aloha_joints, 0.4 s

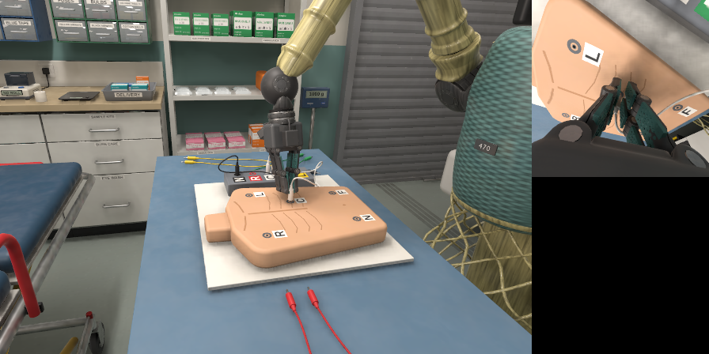R joints 143 -2 6 109 25 -37 -108, 703 -92 91, -2 28 -96, -100 -6 1, 11. Torso joints 564. Base. Camera 1009 590 435, -32 -86 -40, -94 33 3
[2.503, -0.040, 0.100, 1.898, 0.431, -0.645, -1.878, 0.09, 0.564, 0.000, 0.000, 0.000]

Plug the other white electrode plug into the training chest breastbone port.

[2.488, -0.048, 0.094, 1.898, 0.447, -0.631, -1.894, 0.00, 0.564, 0.000, 0.000, 0.000]
